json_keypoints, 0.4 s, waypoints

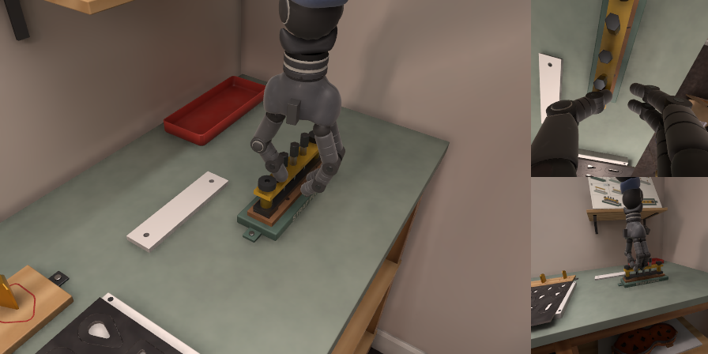R 701 -221 961, -1 0 -100, -85 -53 1, 27, tips 0 -23 175, 15 26 178, -15 26 178. Base. Camera 297 172 1403, 60 -50 -62, -61 -79 4
{"arm": {"points": [702.3, -221.4, 1081.3, 721.2, -208.6, 961.2, 681.4, -233.2, 961.4], "thumb": [0.0, -23.3, 175.1], "index": [15.2, 26.2, 178.1], "middle": [-15.2, 25.8, 177.8]}, "base": [0.0, 0.0, 0.000]}

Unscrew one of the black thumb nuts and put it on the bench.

{"arm": {"points": [716.6, -190.9, 1081.2, 738.4, -177.0, 961.0, 692.9, -205.0, 961.4], "thumb": [0.0, -30.2, 177.0], "index": [15.2, 26.5, 178.2], "middle": [-15.2, 25.6, 177.6]}, "base": [0.0, -0.1, -0.001]}
